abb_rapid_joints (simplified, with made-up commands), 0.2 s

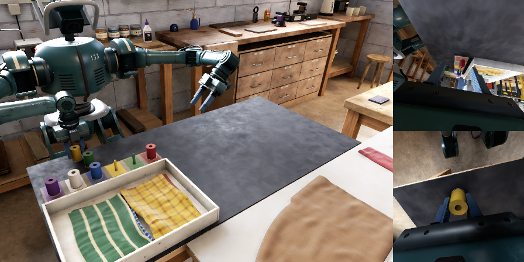R joints 85 42 -91 129 -95 89 -94, 329 -124 30, -1 -1 -100, -1 100 -1, 36. L joints 89 64 -76 77 127 -95 -77, 479 325 170, -7 -64 -76, 100 -10 0, 58. Torso joints 291. Base. Camera 1314 -293 651, -70 51 -50, 58 81 2
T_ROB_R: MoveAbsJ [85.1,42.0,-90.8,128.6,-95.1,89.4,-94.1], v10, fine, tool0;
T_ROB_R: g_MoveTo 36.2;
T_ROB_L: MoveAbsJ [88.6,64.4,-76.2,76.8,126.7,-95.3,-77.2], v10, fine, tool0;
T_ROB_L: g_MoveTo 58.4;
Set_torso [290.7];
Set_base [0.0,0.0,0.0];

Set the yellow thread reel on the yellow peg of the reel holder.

T_ROB_R: MoveAbsJ [86.6,42.3,-89.0,128.8,-92.3,90.5,-94.3], v100, fine, tool0;
T_ROB_R: g_MoveTo 29.5;
Set_base [0.1,-0.1,0.0];
